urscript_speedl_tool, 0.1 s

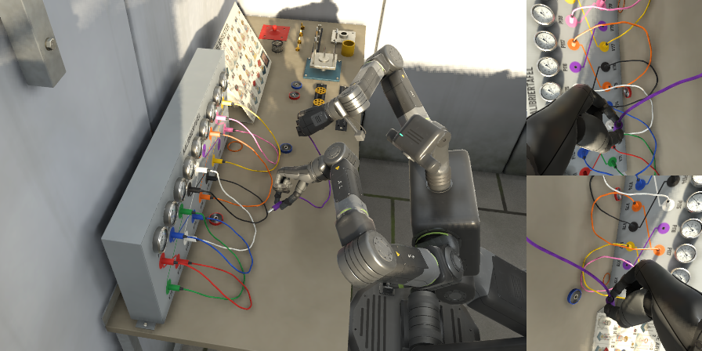R 129 1029 1234, -24 71 66, -86 16 -49, 3, tips 15 34 124, 16 59 126, 7 46 62, -10 43 56, -22 42 51. L 46 1031 924, -49 75 -44, 62 -6 -78, 3, tips 13 -34 124, 16 -58 125, 7 -45 62, -10 -43 56, -22 -42 51. Base. Camera 1182, 0 71 71, 100 0 0

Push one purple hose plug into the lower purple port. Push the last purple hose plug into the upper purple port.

speedl(in_tool([-0.008, -0.005, 0.019, 0.00, 0.00, 0.00]), a=5) # right
rq_move(254) # right
set_thumb([0.000, 0.000, 0.000]) # right
set_index([0.000, 0.000, 0.000]) # right
set_middle([0.000, 0.000, 0.000]) # right
set_ring([0.000, 0.000, 0.000]) # right
set_little([0.000, 0.000, 0.000]) # right
speedl(in_tool([0.007, -0.017, -0.005, -0.02, -0.01, 0.01]), a=5) # left
rq_move(255) # left
set_thumb([0.000, 0.000, 0.000]) # left
set_index([0.000, 0.000, 0.000]) # left
set_middle([0.000, 0.000, 0.000]) # left
set_ring([0.000, 0.000, 0.000]) # left
set_little([0.000, 0.000, 0.000]) # left
set_base([0.000, 0.000, 0.00])
